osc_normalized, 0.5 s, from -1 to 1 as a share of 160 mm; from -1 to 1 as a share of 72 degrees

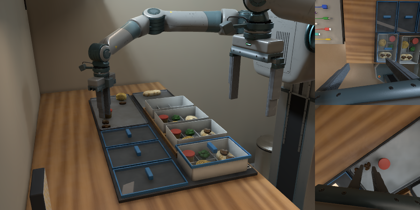R 769 -273 900, 0 0 -100, -80 -61 0, 30. L 552 348 1115, 0 0 -100, 0 -100 0, 128. Base. Camera 1098 928 1399, -40 -84 -35, -90 44 -2

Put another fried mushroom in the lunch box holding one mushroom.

[-0.001, 0.007, -0.182, -0.001, 0.002, -0.021, 0.53, 0.000, 0.000, 0.000, 0.000, 0.000, 0.000, -1.00, 0.000, 0.000, 0.000]
